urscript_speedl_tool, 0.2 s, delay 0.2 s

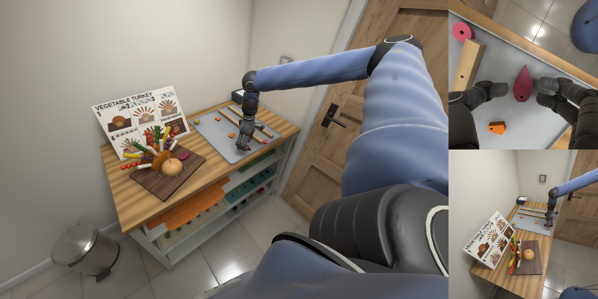R 122 635 698, 1 100 0, -51 0 -86, 45, tips 0 -35 158, 15 33 160, -15 33 160. Base. Camera 667, 0 69 72, 100 0 0

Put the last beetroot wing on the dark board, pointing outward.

speedl(in_tool([0.003, -0.002, 0.040, -0.01, 0.01, 0.00]), a=5)
rq_move(193)
set_thumb([0.000, 0.017, 0.000])
set_index([0.000, -0.010, 0.000])
set_middle([0.000, -0.013, 0.000])
set_base([0.000, 0.000, 0.00])
